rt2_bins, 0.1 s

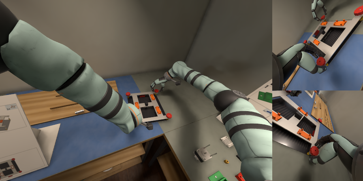R 641 -289 50, 0 0 -100, 32 95 0, 39, tips 13 14 104, 20 65 105, 6 65 105. L 438 -75 51, 0 -1 -100, -97 22 0, 39, tips 13 -14 104, 21 -65 105, 5 -65 106. Base. Head -12 30. Camera 191 -22 483, 73 -18 -66, -20 -98 4

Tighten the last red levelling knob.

0 128 128 128 128 128 136 132 128 128 128 128 128 128 128 128 128 128 128 128 128 128 136 132 128 128 128 128 128 128 128 128 128 128 128 128 128 128
